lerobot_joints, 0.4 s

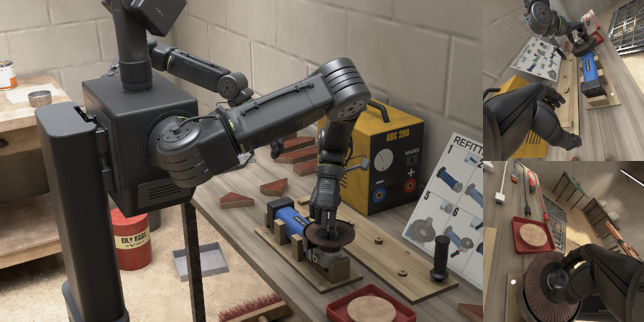R joints 110 14 -140 97 123 -81 -166, 419 -161 121, 0 0 -100, -70 -72 0, 35, tips 12 15 104, 20 63 105, 5 63 105, -8 34 55, -18 32 50. L joints 110 68 -124 123 95 -36 -12, 437 192 180, 0 0 -100, -50 87 0, 62, tips 13 -2 104, 17 -76 105, 3 -77 105, -10 -77 102, -23 -76 91. Torso joints 813. Base. Camera -284 -1181 856, 39 82 -41, 89 -45 -5
{"right_j1.pos": 110.4, "right_j2.pos": 14.2, "right_j3.pos": -140.3, "right_j4.pos": 97.2, "right_j5.pos": 122.7, "right_j6.pos": -80.8, "right_j7.pos": -166.1, "right_grip.pos": 43, "right_thumb_x.pos": 12.4, "right_thumb_y.pos": 15.3, "right_thumb_z.pos": 104.3, "right_index_x.pos": 19.8, "right_index_y.pos": 62.8, "right_index_z.pos": 105.3, "right_middle_x.pos": 5.2, "right_middle_y.pos": 62.9, "right_middle_z.pos": 105.0, "right_ring_x.pos": -8.4, "right_ring_y.pos": 34.0, "right_ring_z.pos": 55.0, "right_little_x.pos": -17.6, "right_little_y.pos": 32.4, "right_little_z.pos": 49.8, "left_j1.pos": 109.9, "left_j2.pos": 68.0, "left_j3.pos": -123.9, "left_j4.pos": 122.7, "left_j5.pos": 95.2, "left_j6.pos": -36.5, "left_j7.pos": -11.7, "left_grip.pos": 77, "left_thumb_x.pos": 12.6, "left_thumb_y.pos": -2.2, "left_thumb_z.pos": 104.5, "left_index_x.pos": 17.2, "left_index_y.pos": -76.2, "left_index_z.pos": 105.1, "left_middle_x.pos": 3.0, "left_middle_y.pos": -77.2, "left_middle_z.pos": 104.8, "left_ring_x.pos": -10.4, "left_ring_y.pos": -76.9, "left_ring_z.pos": 102.1, "left_little_x.pos": -23.0, "left_little_y.pos": -76.3, "left_little_z.pos": 91.2, "t1.pos": 813.3, "forward.pos": 0.0, "left.pos": 0.0, "turn_left.pos": 0.0}

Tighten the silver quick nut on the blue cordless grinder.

{"right_j1.pos": 110.6, "right_j2.pos": 14.0, "right_j3.pos": -140.4, "right_j4.pos": 97.4, "right_j5.pos": 122.4, "right_j6.pos": -80.8, "right_j7.pos": -166.1, "right_grip.pos": 27, "right_thumb_x.pos": 12.4, "right_thumb_y.pos": 23.8, "right_thumb_z.pos": 104.3, "right_index_x.pos": 19.8, "right_index_y.pos": 57.5, "right_index_z.pos": 105.3, "right_middle_x.pos": 5.2, "right_middle_y.pos": 54.4, "right_middle_z.pos": 105.0, "right_ring_x.pos": -8.5, "right_ring_y.pos": 34.0, "right_ring_z.pos": 55.2, "right_little_x.pos": -17.3, "right_little_y.pos": 32.4, "right_little_z.pos": 49.8, "left_j1.pos": 109.9, "left_j2.pos": 68.1, "left_j3.pos": -123.9, "left_j4.pos": 122.7, "left_j5.pos": 95.2, "left_j6.pos": -36.5, "left_j7.pos": -11.8, "left_grip.pos": 77, "left_thumb_x.pos": 12.6, "left_thumb_y.pos": -2.1, "left_thumb_z.pos": 104.5, "left_index_x.pos": 17.2, "left_index_y.pos": -76.4, "left_index_z.pos": 105.1, "left_middle_x.pos": 3.0, "left_middle_y.pos": -77.2, "left_middle_z.pos": 104.8, "left_ring_x.pos": -10.4, "left_ring_y.pos": -77.1, "left_ring_z.pos": 102.0, "left_little_x.pos": -23.4, "left_little_y.pos": -78.2, "left_little_z.pos": 90.5, "t1.pos": 813.3, "forward.pos": -0.1, "left.pos": -0.1, "turn_left.pos": 0.0}
